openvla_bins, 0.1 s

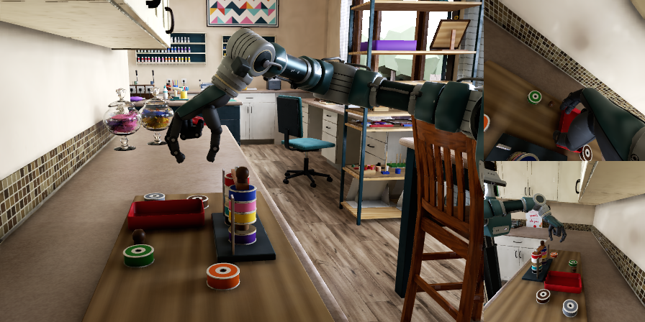R -90 -12 809, -1 97 22, -100 -1 -1, 42, tips 15 18 124, 24 76 126, 7 75 125, -10 41 66, -21 39 59. Base. Camera 366, 0 -98 -22

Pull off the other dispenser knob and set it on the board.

146 126 126 128 123 127 113 128 128 128 128 128 128 128 128 128 128 128 128 128 128 128 128 128 128
